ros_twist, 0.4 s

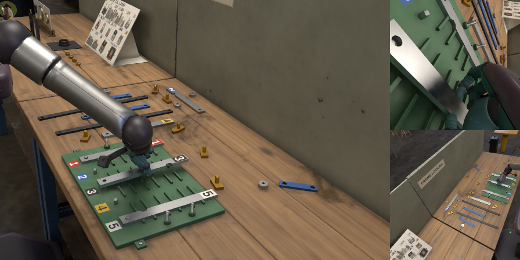R 417 -428 35, 43 0 -90, 0 100 0, 14, tips 17 26 108, 18 66 109, 6 45 63, -10 43 56, -22 42 51. Base. Camera -24 -1387 702, 47 76 -45, 86 -51 5

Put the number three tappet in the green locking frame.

twist: {linear: {x: 0.001, y: -0.002, z: -0.002}, angular: {x: 0.00, y: 0.00, z: 0.00}}
gripper: {position: 0.000}
thumb: {thumb_x: 0.000, thumb_y: 0.000, thumb_z: 0.000}
index: {index_x: 0.000, index_y: 0.000, index_z: 0.000}
middle: {middle_x: 0.000, middle_y: 0.000, middle_z: 0.000}
ring: {ring_x: 0.000, ring_y: 0.000, ring_z: 0.000}
little: {little_x: 0.000, little_y: 0.000, little_z: 0.000}
cmd_vel: {linear: {x: 0.000, y: 0.000}, angular: {z: 0.000}}
